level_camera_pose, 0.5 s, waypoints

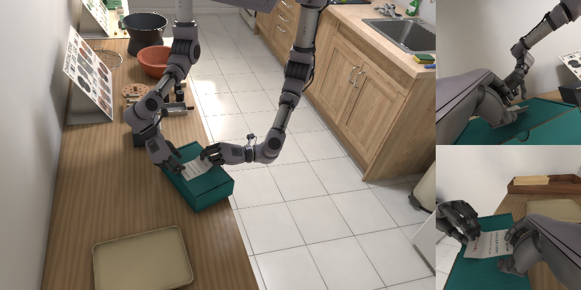R -68 849 842, 59 78 21, 21 10 -97, 40, tips 15 19 124, 23 75 125, 5 74 125, -11 40 66, -27 37 59. L 23 837 862, -80 59 9, 58 73 36, 21, tips 12 -25 125, 22 -62 126, 5 -62 126, -11 -40 66, -27 -38 59. Base. Camera 1748, 5 67 74, 100 -8 0
R483712461559578521521510403040t500500500i500500500m500500500r500500500l500500500 L506709465420559509558573536021t500500500i500500500m500500500r500500500l500500500 B500500500

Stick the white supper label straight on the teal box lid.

R483714461558578522521512403046m500511503 L508706467422562510560570538017t505495500l500500499
